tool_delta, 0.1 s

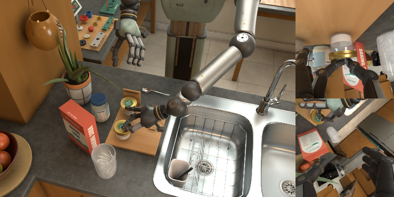R -79 687 798, -8 64 -77, 71 -50 -49, 84, tips 0 -52 145, 23 50 147, 0 50 147, -23 50 147. L -85 976 734, -85 53 1, -12 -17 -98, 0, tips 0 10 145, 23 -86 141, 0 -5 146, -23 -89 140. Base. Camera 1062, 0 74 67, 100 0 0

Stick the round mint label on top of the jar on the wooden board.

R500500500500500500501t500500500i500500500m500501500r500500500 L502501502500500500500t500501499i500499500m500498500r500498499 B500500500
